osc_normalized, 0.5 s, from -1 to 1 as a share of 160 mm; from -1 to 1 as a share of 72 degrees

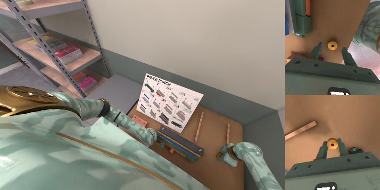R 397 -341 70, 0 0 -100, -98 18 0, 33. L 210 87 45, 0 0 -100, -100 -1 0, 64. Base. Camera 77 40 788, 53 33 -78, 53 -85 0

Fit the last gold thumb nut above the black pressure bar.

[0.000, 0.000, 0.000, 0.000, 0.000, 0.000, 0.55, -0.003, 0.000, -0.155, 0.000, 0.000, 0.000, -0.16, 0.000, 0.000, 0.000]
